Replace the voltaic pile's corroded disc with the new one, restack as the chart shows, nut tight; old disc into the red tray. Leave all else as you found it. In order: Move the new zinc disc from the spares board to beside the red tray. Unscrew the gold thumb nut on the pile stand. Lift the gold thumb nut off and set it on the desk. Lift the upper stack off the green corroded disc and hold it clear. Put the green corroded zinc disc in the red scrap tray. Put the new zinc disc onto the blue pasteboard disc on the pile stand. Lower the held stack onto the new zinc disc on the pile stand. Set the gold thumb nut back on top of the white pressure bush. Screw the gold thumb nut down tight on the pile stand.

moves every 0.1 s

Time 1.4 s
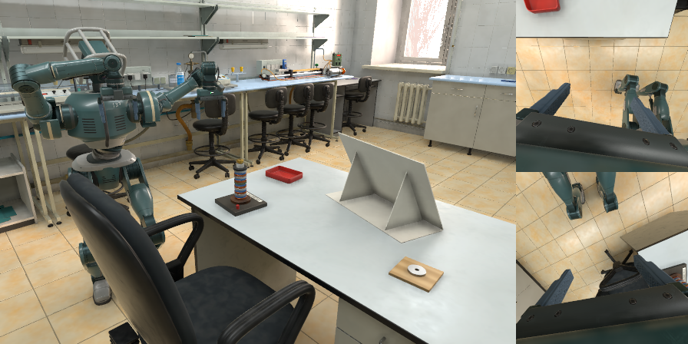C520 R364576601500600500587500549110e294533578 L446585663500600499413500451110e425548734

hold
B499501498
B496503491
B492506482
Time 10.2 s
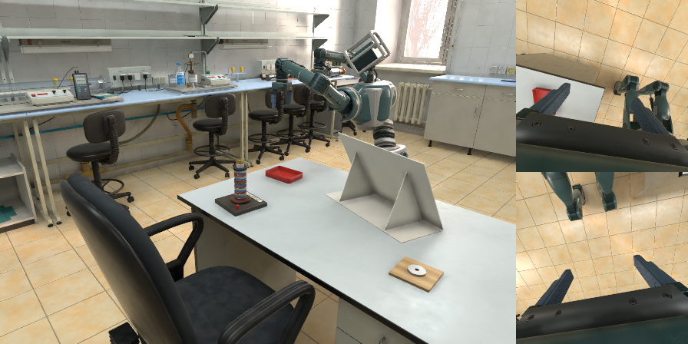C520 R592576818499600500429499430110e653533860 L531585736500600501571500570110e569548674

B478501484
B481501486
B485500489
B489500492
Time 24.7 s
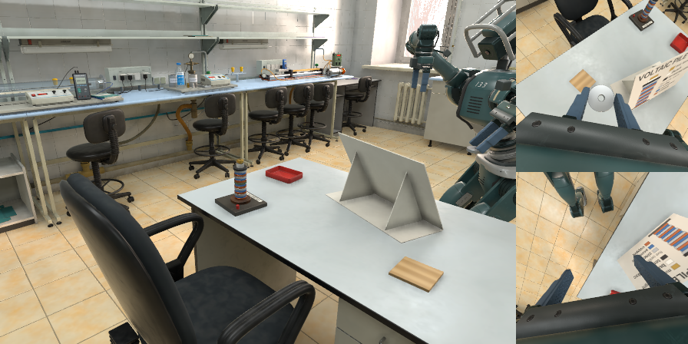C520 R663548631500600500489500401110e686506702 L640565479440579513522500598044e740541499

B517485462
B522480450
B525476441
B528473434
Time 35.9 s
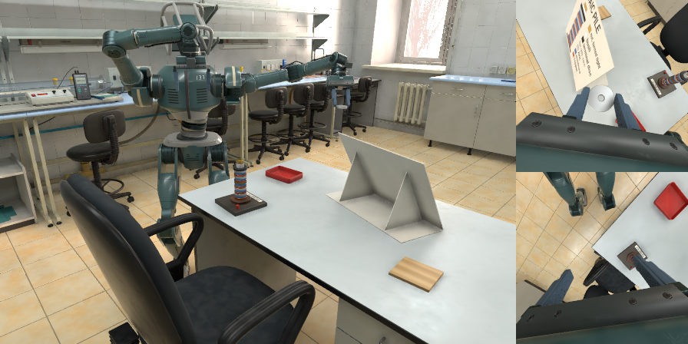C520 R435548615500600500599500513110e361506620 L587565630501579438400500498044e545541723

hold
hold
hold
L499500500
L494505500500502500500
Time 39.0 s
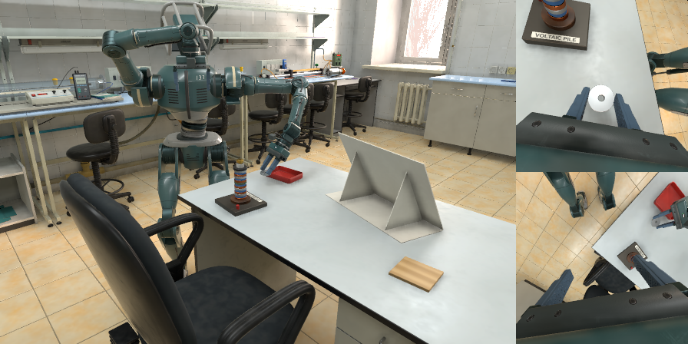C520 R435548615500600500599500513110e361506620 L508638626446579472453500588044e550556704

L501507500
L500514500
L500521500
L500524500
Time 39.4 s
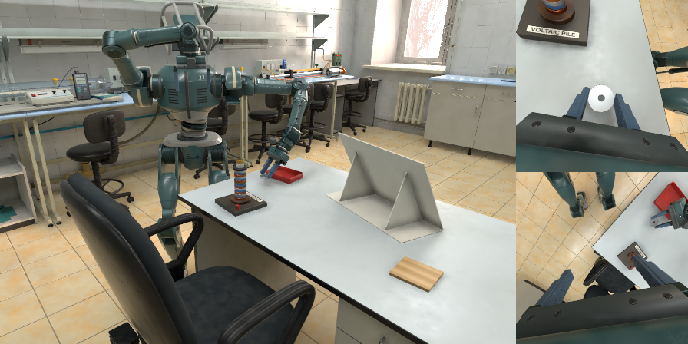C520 R435548615500600500599500513110e361506620 L508644625446579472453500589044e550558702

L500520500
L500513500
L500508501
L500506500
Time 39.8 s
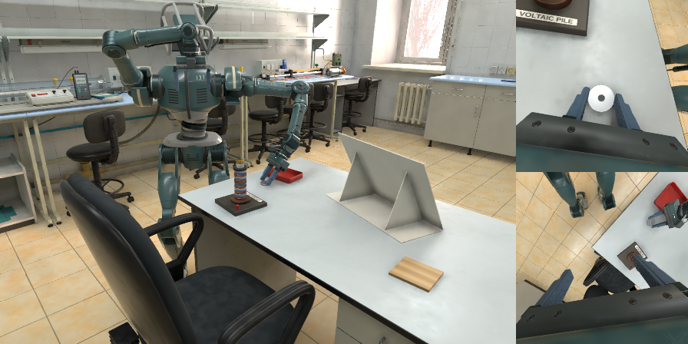C520 R435548615500600500599500513110e361506620 L508651626446579472453500588044e550560699

L500503500
hold
hold
R501504498502503500462 L500503500500500500511
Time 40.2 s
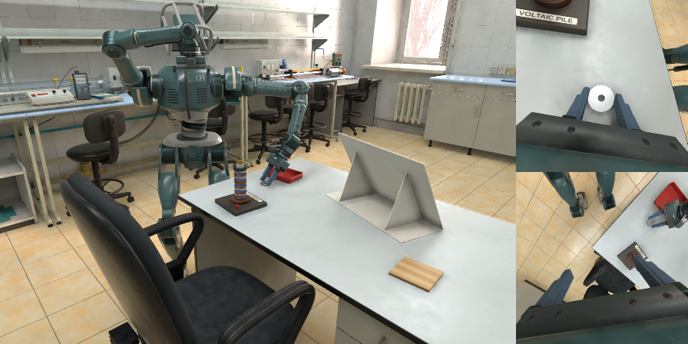C520 R435548615501600500599499513110e361506620 L508651626446579471453500588044e550560699

R502508497504506500500 L500502500
R504514495507509501500 L501496501
R506518493509512501500 L504485502
R506520493511514500500 L511475505
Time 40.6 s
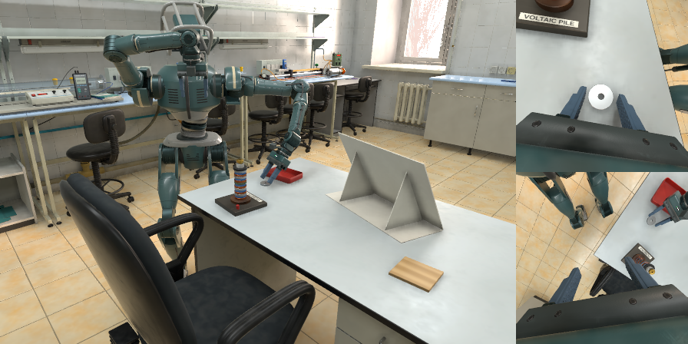C520 R437555613500599512600500497075e363510617 L509647626446579471453500588055e550559700

R506521493511515499500 L516468507501501499489
R507521492511516498500 L512462501502504497500
R508520492511516498500 L503458491503506494500
R507521491510515497500 L494458482504508492500
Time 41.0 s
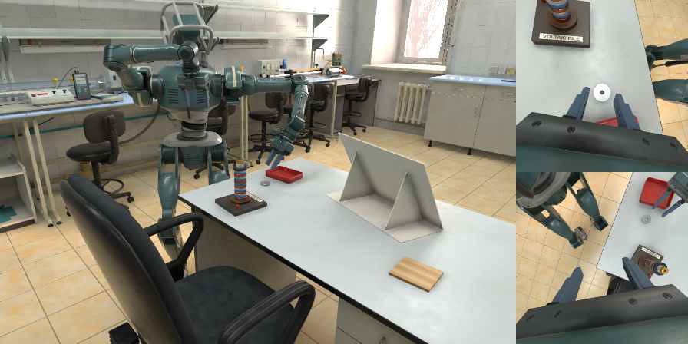C520 R440564609508596528596500473072e363517613 L513630625450583477459500591044e550554706

R508521492510515496500 L488460477504509491500
R508520491510515496500e494516493 L486462475504509490500
R508520491510515495500e493516493 L486462475503509490500
R509520491510515494500 L486461475503509490500
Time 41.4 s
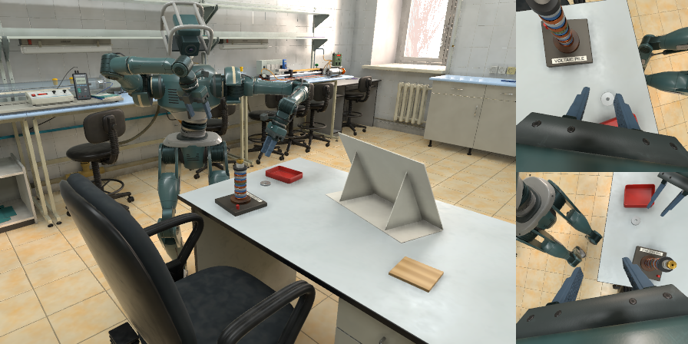C520 R444574606522589539587500451072e361525609 L507612614460591488472500596044e550557695

R509520490510515494500 L486462474503509489500e496499455
R509520490509515494500 L484466471502509489500e491496449
R509519491509515493500 L482470468502510489500
R508519490508515492500 L480478465502510489500
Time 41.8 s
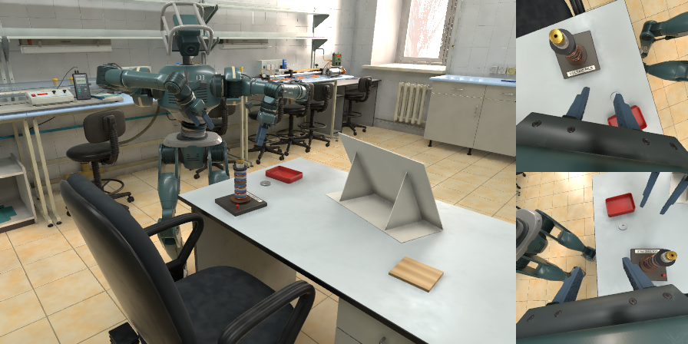C520 R448582601541580544574500432072e357535606 L499597601475597497487500599044e546557672

R508519489508515491500 L478484460501510488500
R509519489508515491500 L477492458500509488500
R509518490507515491500 L477499458500509489500
R509518490507515490500 L478502461500508490500
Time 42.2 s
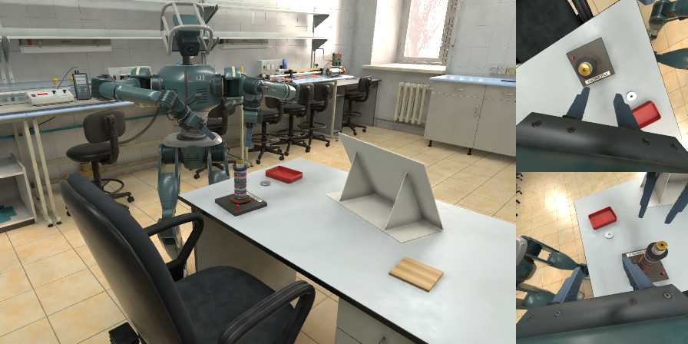C520 R452591596561568541556500417072e351545604 L489595583492600501501499600044e533554648

R509518488506515489500 L481502465499507491500
R509518488506514489500 L487502476499505494500
R509517488505514489500 L493501486499507497500
R508517488504515489500 L498501494499525499500e496496497
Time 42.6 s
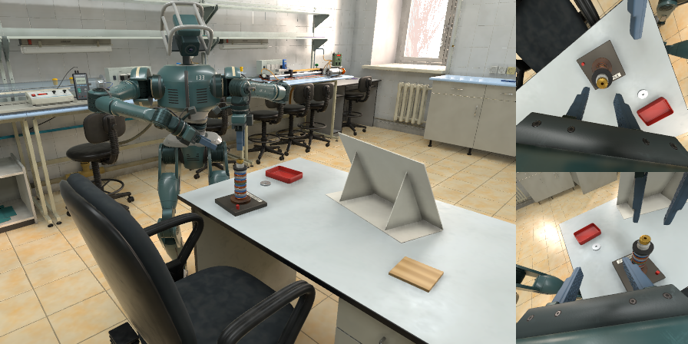C520 R455598592577555533539500408072e345557605 L484595574500600501510499600044e522553637

R508518488504515489500 L500501498500544500500e499497499
R508518487503514488500 L500501500500553500500
R508517487503514488500 L500501500500555501500
R507517487502515488500 L500500500500555500500
